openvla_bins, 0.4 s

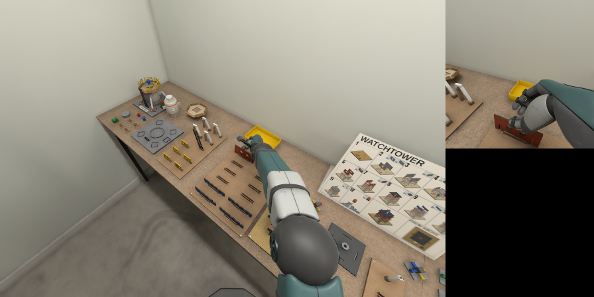R 110 -13 841, -45 23 86, 64 -59 49, 13, tips 15 33 125, 24 61 125, 6 61 125. Base. Head 91 50. Camera 732, 0 -64 -77

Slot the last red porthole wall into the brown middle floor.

128 135 136 128 128 128 37 128 128 128 128 128 128 128 128 128 128 128 128 128 128
